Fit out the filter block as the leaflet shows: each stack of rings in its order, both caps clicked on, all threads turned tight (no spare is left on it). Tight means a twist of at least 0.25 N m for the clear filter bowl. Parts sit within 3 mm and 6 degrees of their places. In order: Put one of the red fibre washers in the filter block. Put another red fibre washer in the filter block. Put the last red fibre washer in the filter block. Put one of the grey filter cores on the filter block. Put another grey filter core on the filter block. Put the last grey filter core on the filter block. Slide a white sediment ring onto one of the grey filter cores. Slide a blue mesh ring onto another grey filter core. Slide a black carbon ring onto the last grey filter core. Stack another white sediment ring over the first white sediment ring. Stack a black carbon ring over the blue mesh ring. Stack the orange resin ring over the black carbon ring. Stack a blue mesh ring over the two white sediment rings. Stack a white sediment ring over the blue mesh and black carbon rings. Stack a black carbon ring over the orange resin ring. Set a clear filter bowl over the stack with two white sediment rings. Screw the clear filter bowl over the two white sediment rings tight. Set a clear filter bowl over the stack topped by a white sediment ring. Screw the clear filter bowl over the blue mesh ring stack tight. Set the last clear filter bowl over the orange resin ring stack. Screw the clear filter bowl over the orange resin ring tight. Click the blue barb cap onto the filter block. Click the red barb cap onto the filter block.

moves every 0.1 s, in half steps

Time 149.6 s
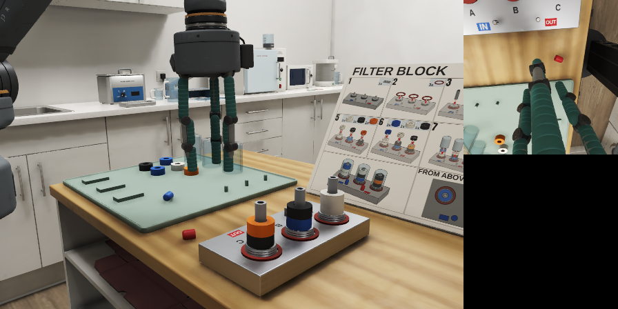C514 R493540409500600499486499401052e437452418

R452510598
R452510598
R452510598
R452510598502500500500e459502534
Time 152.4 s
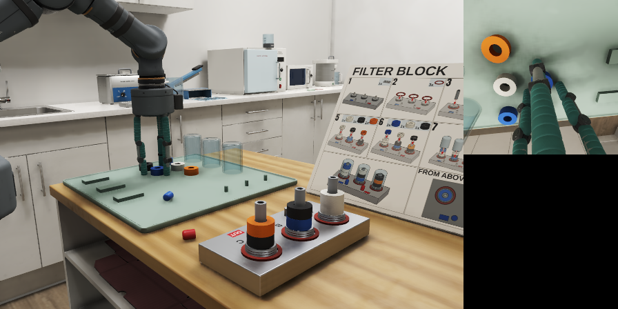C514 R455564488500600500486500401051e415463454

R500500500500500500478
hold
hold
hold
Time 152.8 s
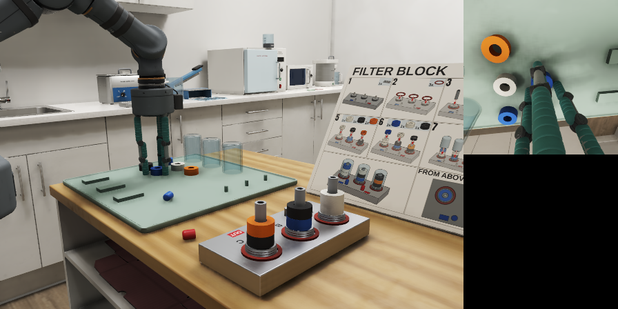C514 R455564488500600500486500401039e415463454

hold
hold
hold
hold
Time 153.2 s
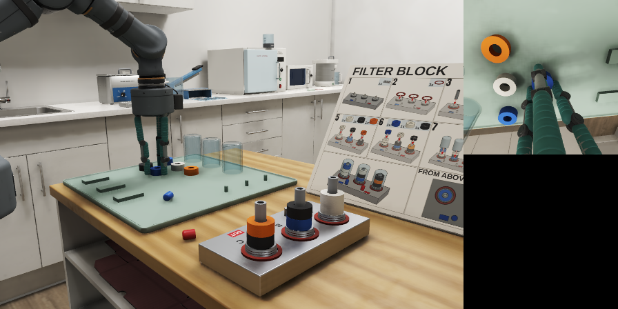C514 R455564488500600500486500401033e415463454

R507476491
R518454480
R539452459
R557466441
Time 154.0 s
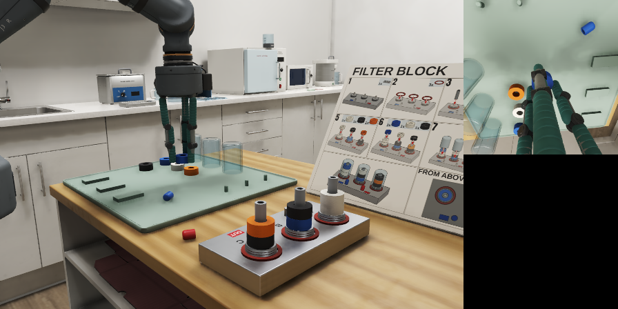C514 R476550466500600500486500401033e425456444

R572480426e543504468
R572482426e546504472
R572482428e548504472
R572480428
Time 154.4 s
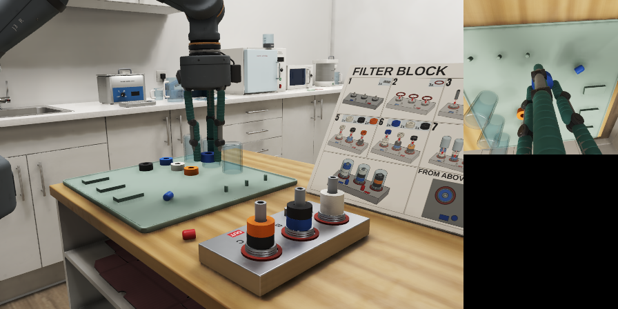C514 R492546450500600500486500401033e435457437

R570480428
R570480426
R572482426
R572482426
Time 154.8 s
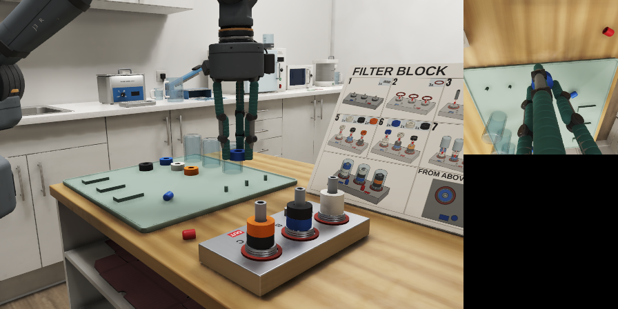C514 R507542433499600500486500401033e448458430

R572482428
R572480428500500498500
R570480426
R570480428e563522457
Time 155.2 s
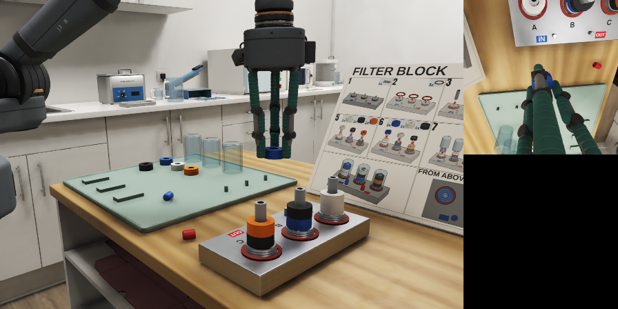C514 R523537417499600500486500401033e463460421

R572480428
R570484428
R566492430
R559502439
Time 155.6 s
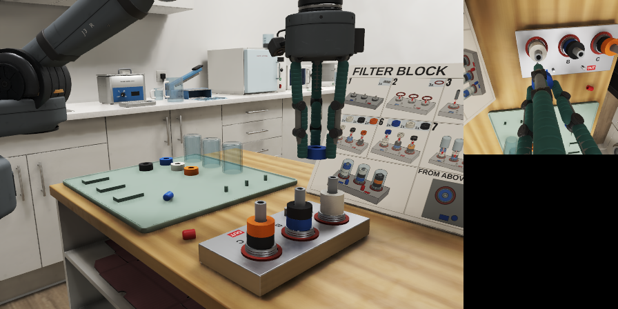C514 R538535402499600500486500401033e478465410

R539520463
R519532484
R504522498
hold
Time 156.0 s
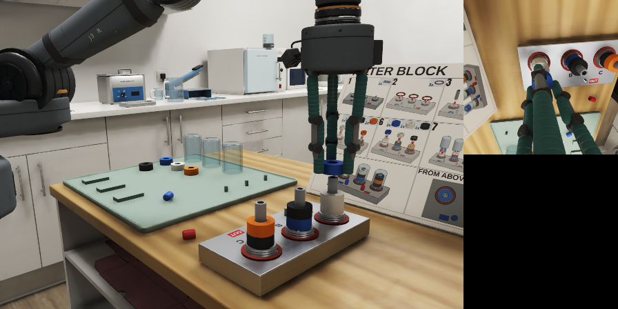C514 R542539399500600500486500401033e484469406

hold
hold
R500502502
R500504500
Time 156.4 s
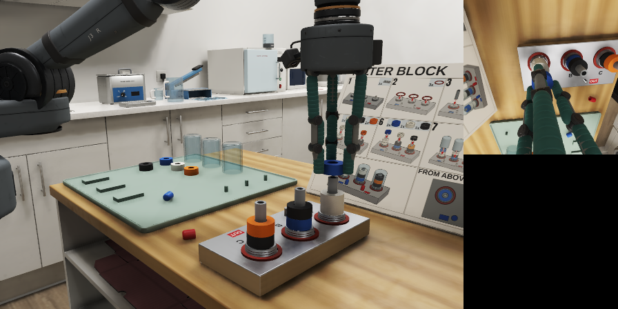C514 R542539398500600500486500401033e483469406

R502508498
R502510498
R500510500
R500510502
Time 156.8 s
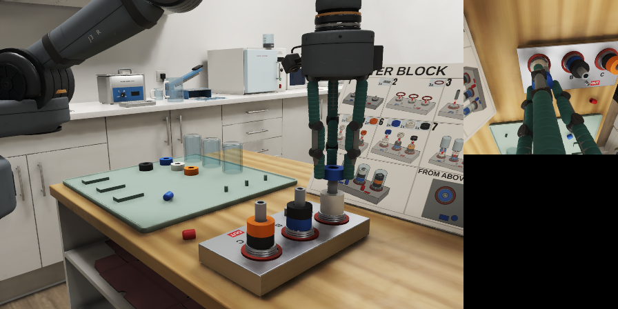C514 R542542398500600500486500401033e483470406

R500510500
R500510498
R500510500
R500510500
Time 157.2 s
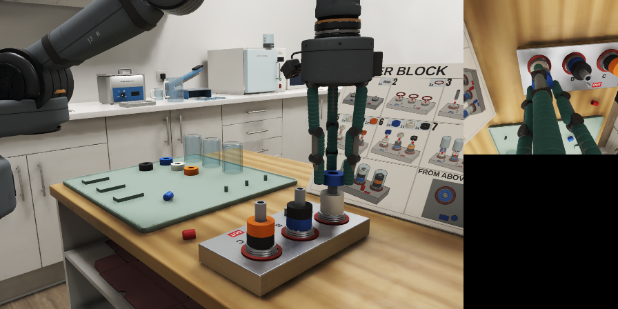C514 R542544398500600500486500401033e483471406

R500510500
R500510500
R500510500
R500510500
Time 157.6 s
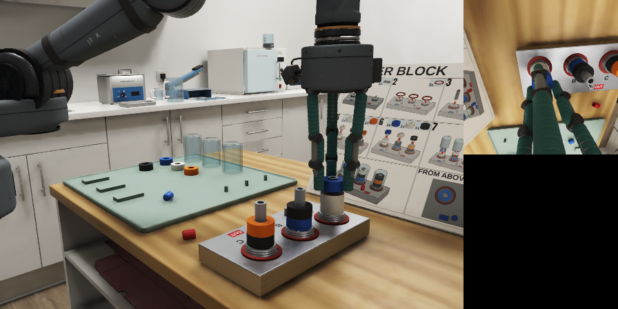C514 R542546398500600500486500401033e483472406

R500508500500500500515
hold
R500502500
hold
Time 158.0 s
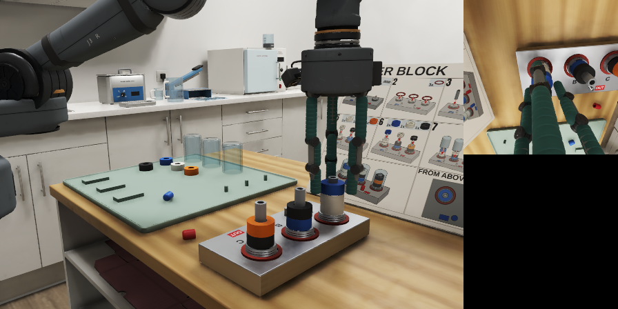C514 R542547398500600500486500401049e483472406

hold
hold
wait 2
R496474504
R489450513500498500500
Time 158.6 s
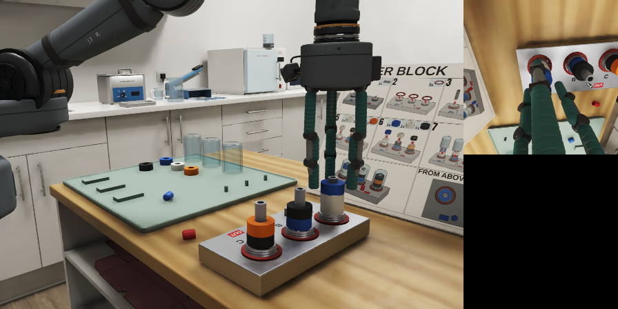C514 R541543399500600500486500401049e483471407

R471456539500494500500e468474527
R451478564500492500500e450476546
R439494582498492500500e441476557
R437502584498492500500e437478558
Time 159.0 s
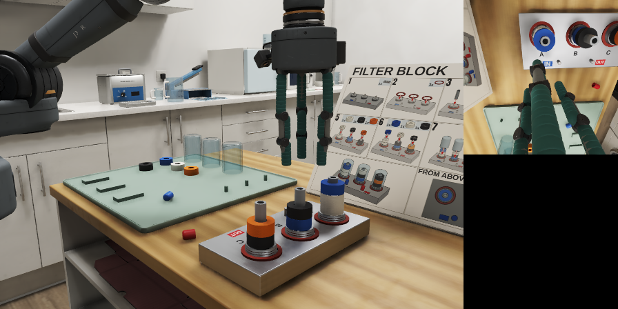C514 R531539413501600500492500400049e473465415

R437506582500492502500e440486553
R437506582500492502500
R437506584500492502500
R437506584500492502500
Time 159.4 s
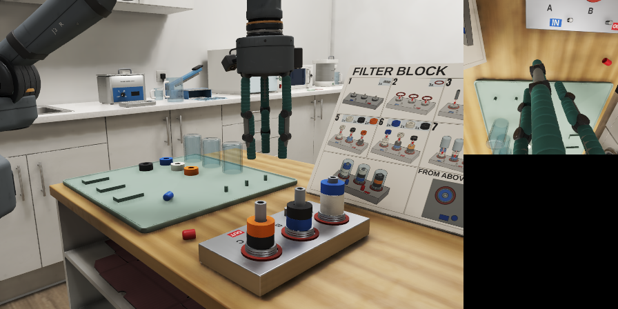C514 R517540431501600500498500400049e459462426

R437506582500492502500
R437506582500492500500
R439504582500492500500
R437504584500492502500
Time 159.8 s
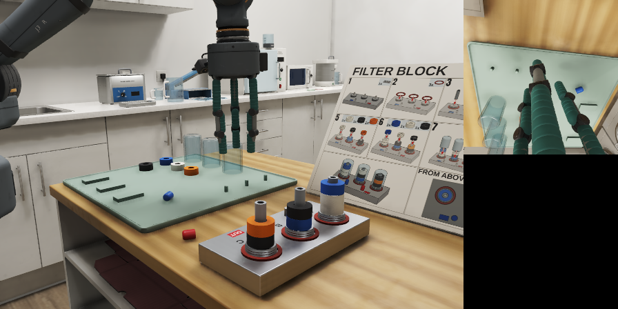C514 R503541449501600500504500400049e447459435

R439506582500492502500
R439506582500492500500e455504538
R437506584500492500500
R437506582500492500500
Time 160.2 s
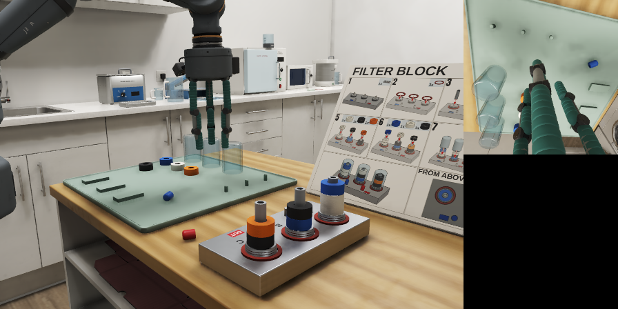C514 R489543467501600500510500400049e437459444

R437506582500492502500
R437506582500492502500
R437506584500492500500
R439510584500492500500
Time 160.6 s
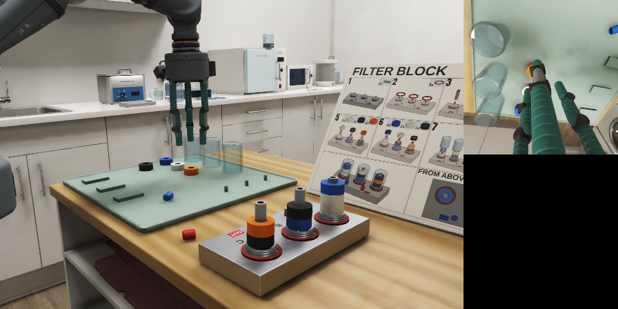C514 R475544485500600499516499401049e428459452

R442520577502492500500
R448532569502494500500
R464542545502494500500e482532526
R484546523e493530515
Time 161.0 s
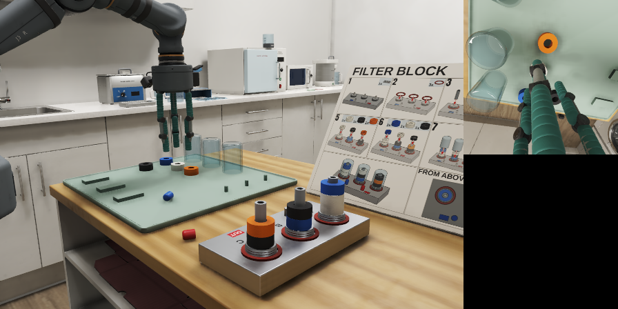C514 R466552498501600499521499402049e423463460

R497530506
R500510500
hold
hold
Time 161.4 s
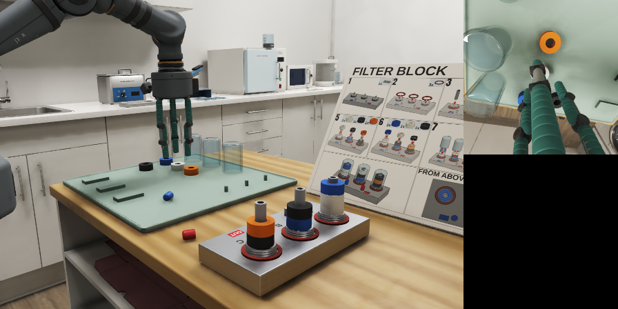C514 R466554498501600500520500402049e423465460

R502518500
R502536500
R500536502
R500524502
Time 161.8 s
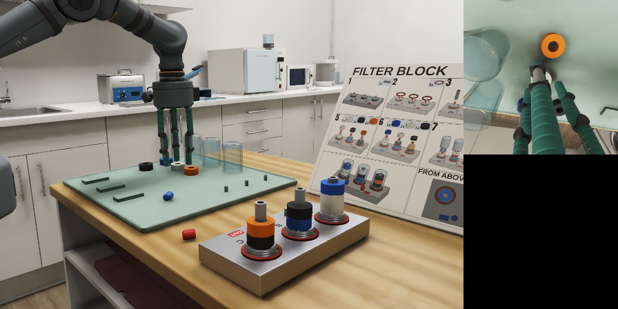C514 R466561498500600500520500402049e424468461

R500518500
R500516498
R500510500
R500504500
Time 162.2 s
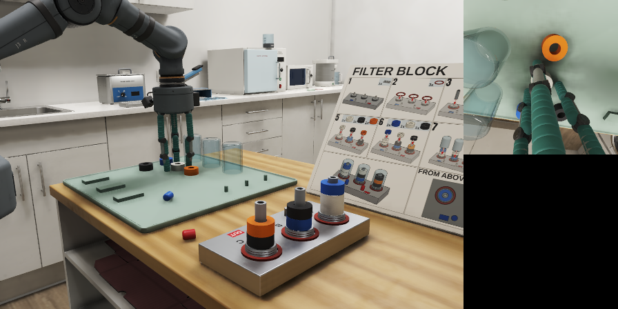C514 R466564498500600500521500402049e424469461

hold
R500500500500500500481
hold
hold
hold
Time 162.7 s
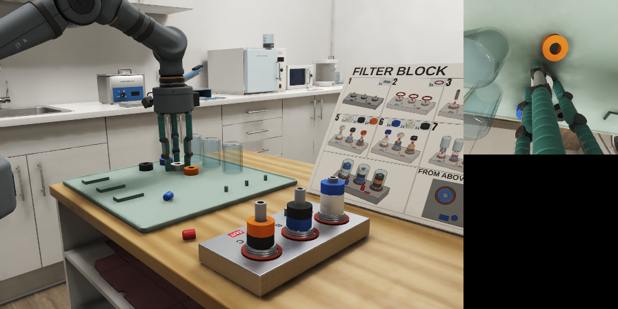C514 R466564498501600500521500402037e424469461

hold
hold
hold
R500500500500500500495
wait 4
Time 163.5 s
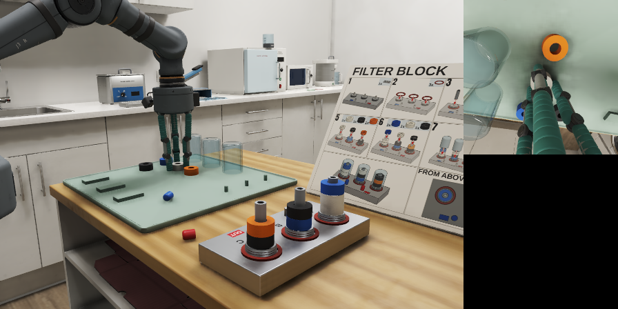C514 R466564498501600500521500402033e424469461

R505474490
R514452475
R528452447
R542466422498500502500
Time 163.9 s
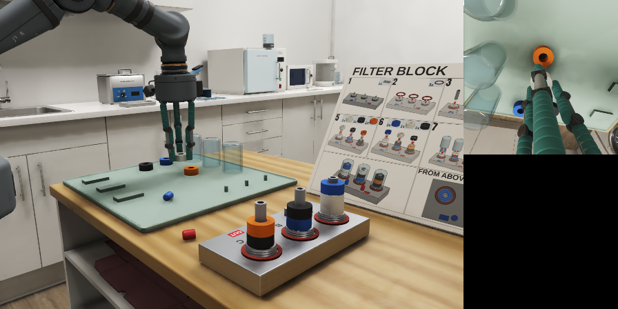C514 R470555490501600501521500402033e424464457

R548476410
R550480407
R550480407e522488454
R550480407
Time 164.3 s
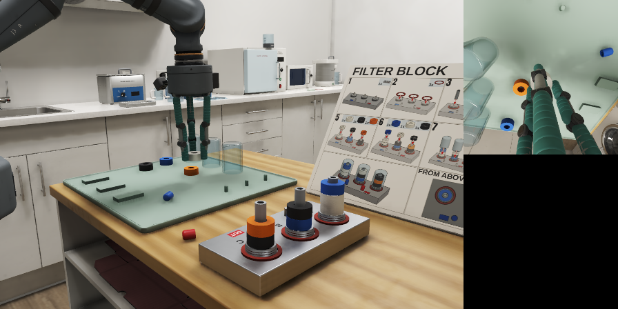C514 R481550470500600501521501402033e430460447

R548480408
R550480407
R550482407
R550480407
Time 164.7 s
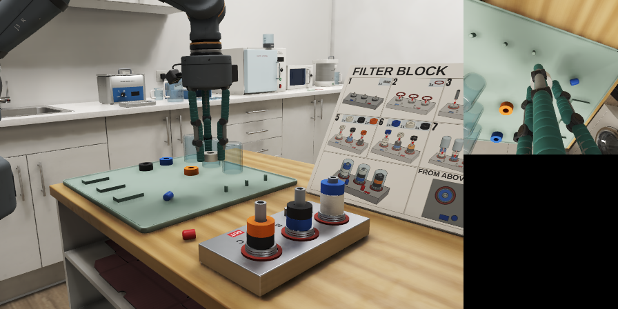C514 R492546450500600500521500402033e436457437

R550480407
R550480407
R550480407e537504461
R550480407e537510459
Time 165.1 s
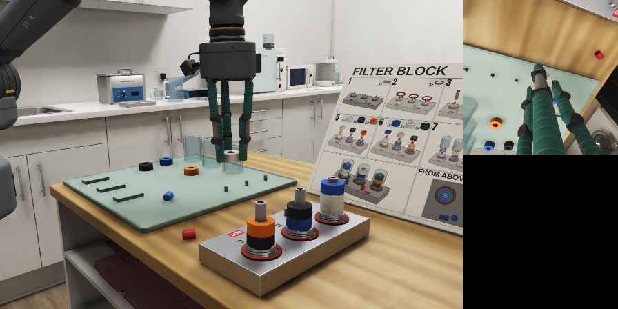C514 R503541429500600500521501402033e444456428

R548482408
R548482408
R550482407
R550480407
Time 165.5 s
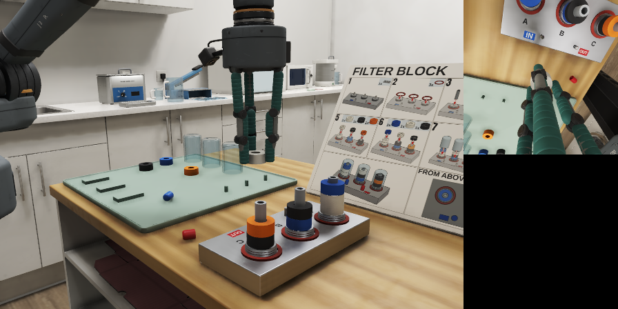C514 R514537409499600500521500402033e455457418

R550480407
R548484410
R547492412
R542502422
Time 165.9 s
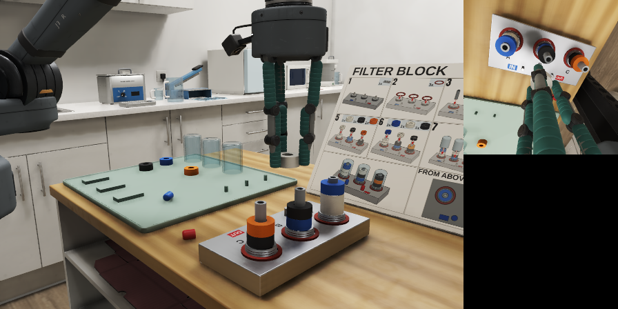C514 R524534389499600500521501402033e467459406

R526518450
R512532479
R504522496
R500508502498500498500
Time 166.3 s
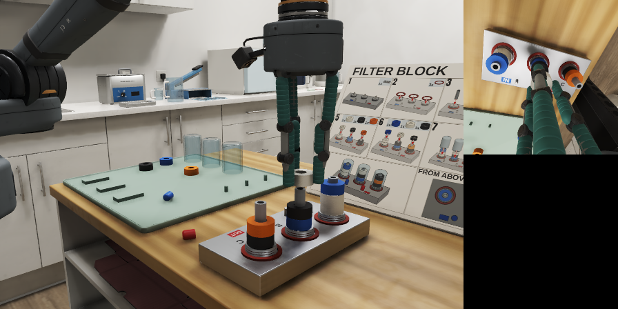C514 R527539385500600500521500402033e471463401

R500500500e496508504
hold
hold
hold
R500502500
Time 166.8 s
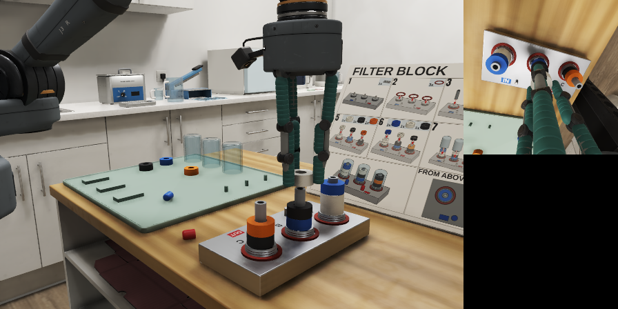C514 R527539385500600500521500402033e471464402

R500506500
R498506500
R498506500
R500508500
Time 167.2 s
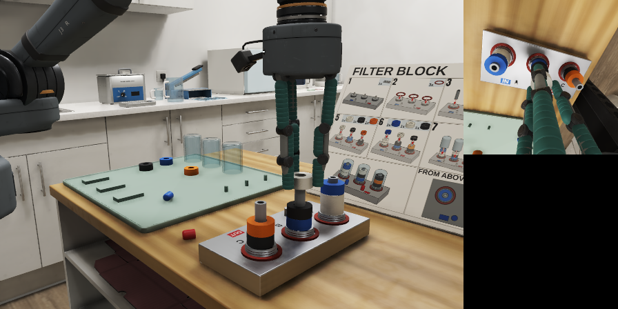C514 R527540385500600500521500402033e471464402

R500510500
R500510500
R500510500
R500510500
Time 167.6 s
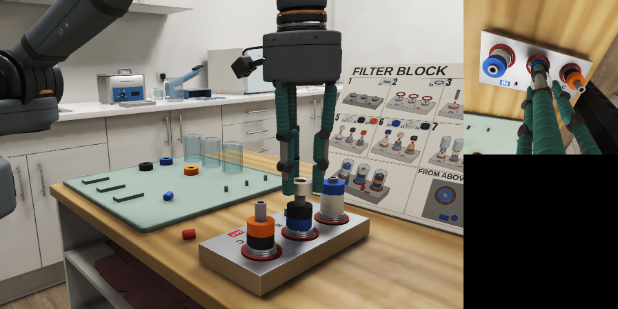C514 R527543385500600500521500402033e471465402

R500510500
R500510500
R500510500
R500510500
